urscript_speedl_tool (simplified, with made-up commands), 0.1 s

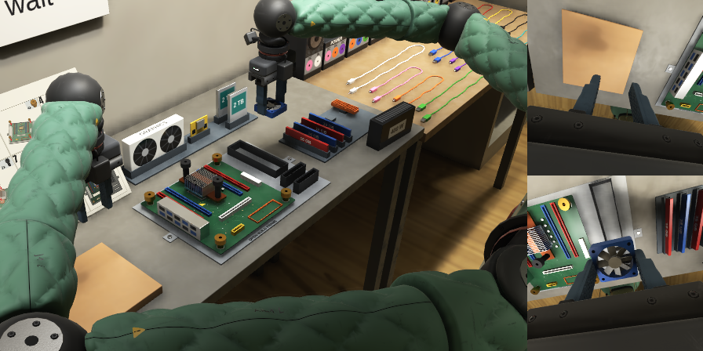R 39 648 1217, 0 100 0, 64 -1 77, 55. L -273 648 819, 1 100 0, 65 0 76, 42. Camera 823, 2 57 82, 100 -3 0

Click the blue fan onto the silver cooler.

right: speedl(in_tool([0.040, -0.246, -0.015, 0.00, 0.00, 0.00]), a=5)
right: rq_move(150)
left: speedl(in_tool([-0.001, -0.002, 0.000, 0.00, 0.00, 0.00]), a=5)
left: rq_move(157)
